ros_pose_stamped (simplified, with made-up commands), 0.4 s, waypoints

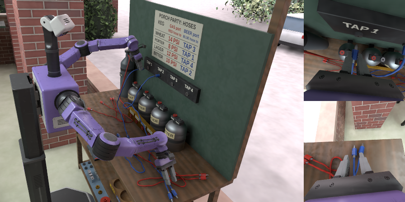R 450 -569 69, 8 -57 -82, -99 -15 0, 31. L 687 241 356, 38 0 -93, 0 -100 0, 18. Base. Camera -166 -1292 984, 48 75 -45, 86 -50 8
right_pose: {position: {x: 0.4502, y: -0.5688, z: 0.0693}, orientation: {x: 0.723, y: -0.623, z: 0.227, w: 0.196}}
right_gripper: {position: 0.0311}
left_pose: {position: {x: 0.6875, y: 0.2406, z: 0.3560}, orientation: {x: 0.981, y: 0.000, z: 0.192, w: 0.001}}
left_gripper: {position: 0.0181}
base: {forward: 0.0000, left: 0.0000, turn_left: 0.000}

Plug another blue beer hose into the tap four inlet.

right_pose: {position: {x: 0.4505, y: -0.5692, z: 0.0688}, orientation: {x: 0.723, y: -0.623, z: 0.227, w: 0.196}}
left_pose: {position: {x: 0.7187, y: 0.2403, z: 0.3561}, orientation: {x: 0.982, y: 0.008, z: 0.189, w: -0.002}}
left_gripper: {position: 0.0002}
